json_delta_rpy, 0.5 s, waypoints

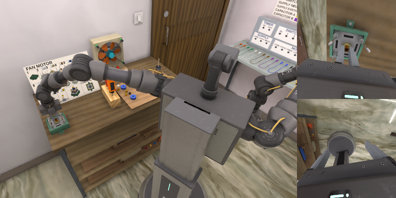R 342 -180 914, 0 0 -100, 0 -100 0, 110. L -285 758 887, 0 0 -100, 93 -38 0, 14. Base. Camera -587 -133 1762, 61 42 -67, 58 -81 2

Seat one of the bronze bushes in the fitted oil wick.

{"left": {"position": {"x": 0.2, "y": 0.1, "z": -10.9}, "grip": 0.07}, "base": {"forward": -0.3, "left": 0.0, "turn_left": 0.0}}
